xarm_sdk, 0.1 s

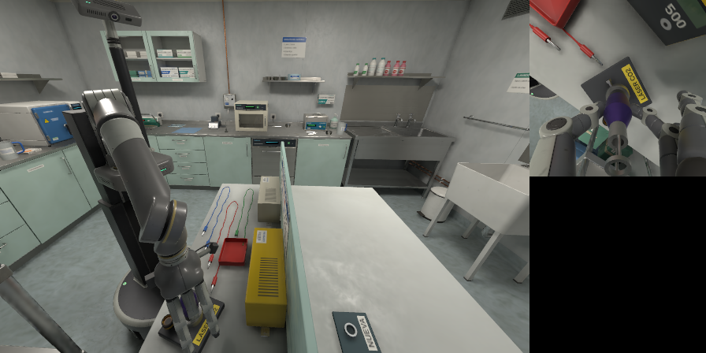R 709 -254 975, 0 0 -100, 91 -41 0, 36, tips 0 -31 175, 30 104 172, 0 29 177, -30 108 170. Base. Camera 1028 -416 1506, -42 78 -46, 88 48 1
arm.set_servo_cartesian([709.3, -253.8, 975.5, 179.9, 0.0, 65.6])
arm.set_gripper_position(203)
arm.move_thumb(0.0, -31.0, 175.0)
arm.move_index(30.3, 104.2, 172.2)
arm.move_middle(0.0, 28.7, 177.3)
arm.move_ring(-30.3, 108.3, 170.1)
base.move(0.0, 0.0, 0.0)

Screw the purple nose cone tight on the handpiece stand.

arm.set_servo_cartesian([709.4, -253.8, 976.6, 179.9, 0.0, 39.1])
arm.set_gripper_position(122)
arm.move_thumb(0.0, -2.6, 164.2)
arm.move_index(30.3, 100.7, 173.8)
arm.move_middle(0.0, -14.1, 157.4)
arm.move_ring(-30.3, 108.1, 169.9)
